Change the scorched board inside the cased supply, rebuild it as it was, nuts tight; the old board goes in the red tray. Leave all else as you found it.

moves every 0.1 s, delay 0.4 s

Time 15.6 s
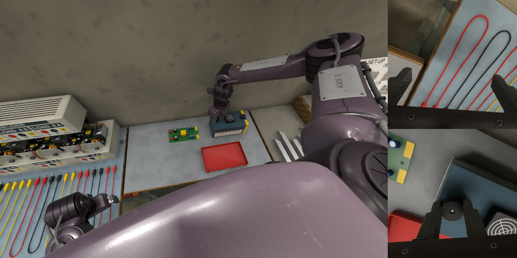C558 R532661362500600500573500568029e581549325 L411657255482598504417487445110e450609167

R501499498500447500500
R501499499501450500500
R501499499501469500500
R501499499500489500500
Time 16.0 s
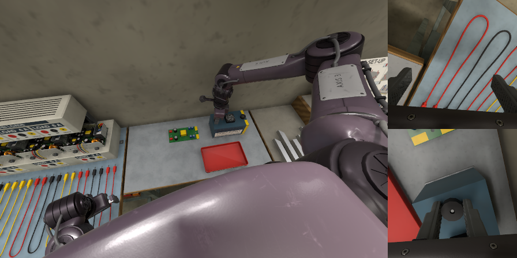C558 R532661362500600500501500600029e581549326 L411657255482598504417487445110e450609167

hold
hold
R501499499500500500511
hold
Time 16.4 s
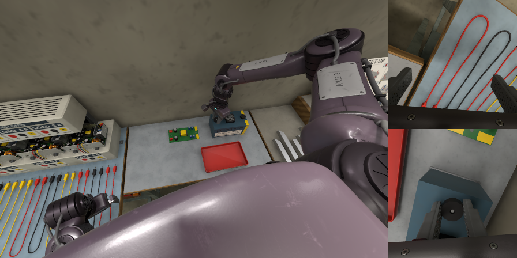C558 R532661362500600500447500585029e580547326 L411657255482598504417487445110e450609167

hold
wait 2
R500499499
R500499499501504500500
R499499498500523500500
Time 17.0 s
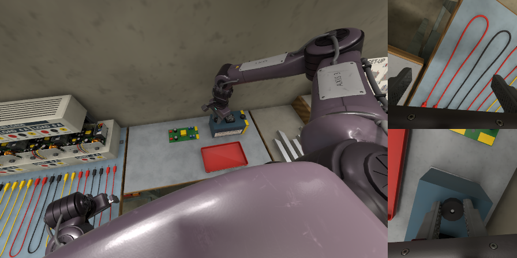C558 R532661363500600500446500584037e580547326 L411657255482598504417487445110e450609167

R499499498500542500500
R500500499500551500500
R500500499500553500500
R500499499500554500500
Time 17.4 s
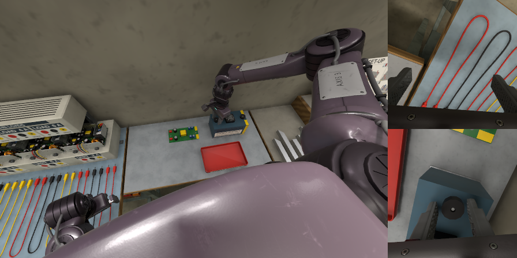C558 R532661362500600500452500588040e580547326 L411657255482598504417487445110e449609167

R500499499500553500500e502507499
R500499499500553500500
R499498499500553500500
R500499499500553500500
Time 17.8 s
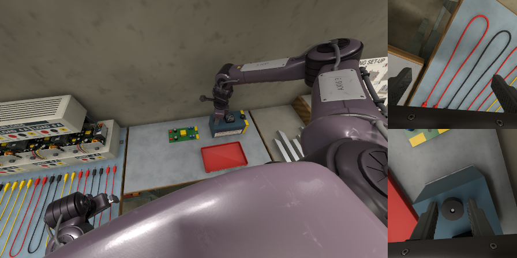C558 R532661362500600500526500597040e582552325 L411657255482598504417487445110e449609167

R500500499500553500500
R500499499500553500500e499505500
R500499498500553500500
R499499499500553500500
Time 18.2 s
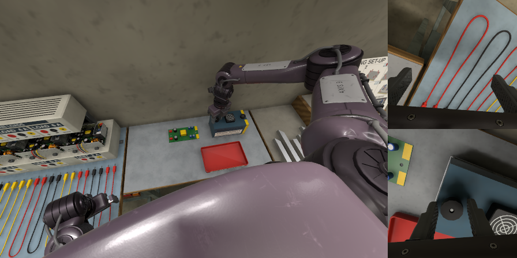C558 R532660363499600500588501548040e584554324 L411656255482598504417487445110e449609167

R500500499500553499500
R500499499500553500500
R500499498500553500500
R500499498500553500500e499505500
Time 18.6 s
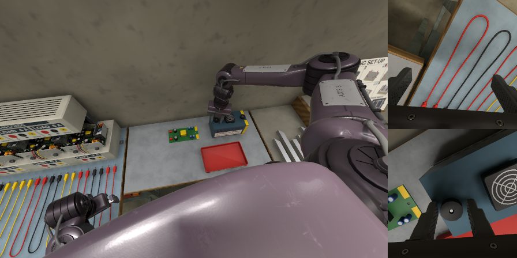C558 R532661362499600500595501470040e585558323 L411657255482598504417487445110e449609167

R500499499500553500500
R500499499500553500500
R500499499500553500500
R500499499500553500500
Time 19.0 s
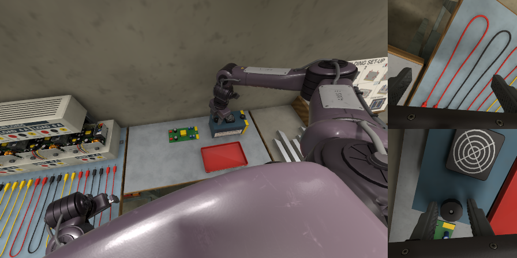C558 R532661362500600500544500410040e586562322 L411657255482598504417487445110e449609167

R500499499500553500500e498505500
R499499499500553500500
R499499499500553500500
R500500498500553500500
